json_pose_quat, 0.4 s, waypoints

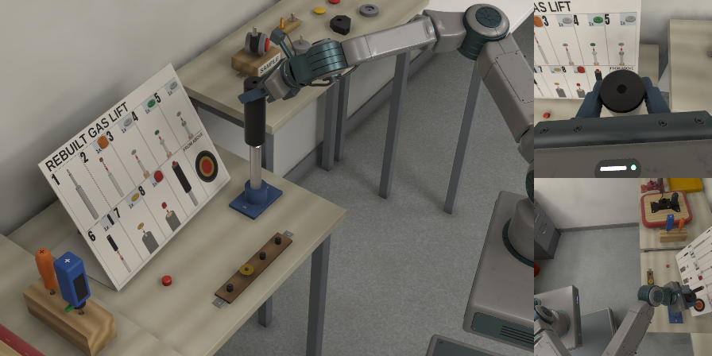R 740 -71 333, 79 -7 -61, -8 -100 1, 50. Camera 167 1239 1355, 28 -69 -67, -93 -38 0
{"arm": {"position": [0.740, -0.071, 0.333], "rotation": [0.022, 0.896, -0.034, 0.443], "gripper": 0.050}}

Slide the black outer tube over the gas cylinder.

{"arm": {"position": [0.740, -0.071, 0.296], "gripper": 0.038}}
